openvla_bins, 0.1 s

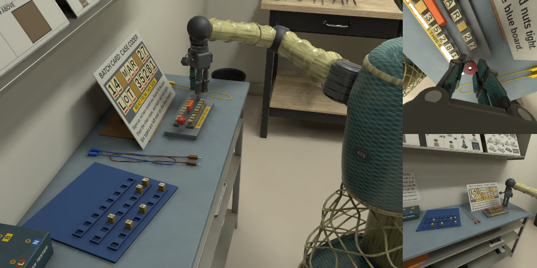R -9 -180 1921, -1 85 52, -49 -46 74, 25. Base. Camera 939, 1 -85 -52

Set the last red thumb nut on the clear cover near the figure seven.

128 128 128 128 162 149 0 128 128 128
